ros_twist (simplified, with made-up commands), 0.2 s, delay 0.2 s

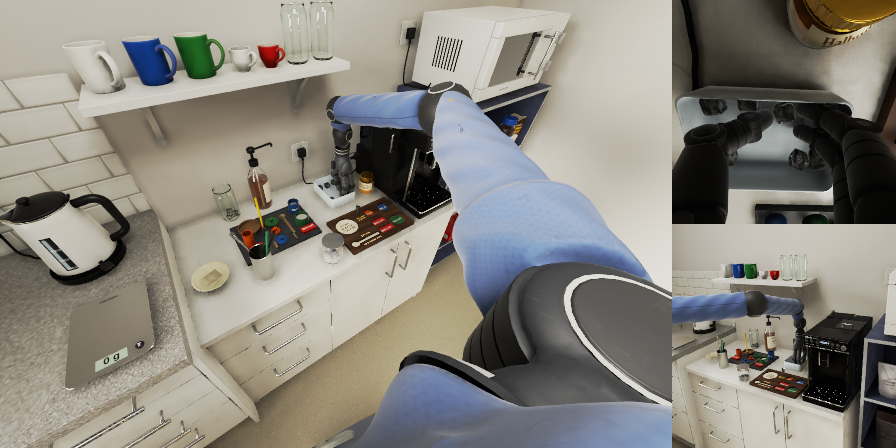R 908 -621 32, 0 0 -100, -100 5 0, 25, tips 0 -24 177, 15 23 178, -15 23 178. Base. Head -34 44. Camera 126 -55 745, 59 -41 -69, -57 -82 0

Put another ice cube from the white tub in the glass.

twist: {linear: {x: 0.000, y: 0.000, z: 0.000}, angular: {x: 0.00, y: 0.00, z: 0.00}}
gripper: {position: 0.025}
thumb: {thumb_x: 0.000, thumb_y: 0.000, thumb_z: 0.000}
index: {index_x: 0.000, index_y: 0.000, index_z: 0.000}
middle: {middle_x: 0.000, middle_y: 0.000, middle_z: 0.000}
cmd_vel: {linear: {x: 0.000, y: 0.000}, angular: {z: 0.00}}
head: {pan: 0.00, tilt: 0.00}
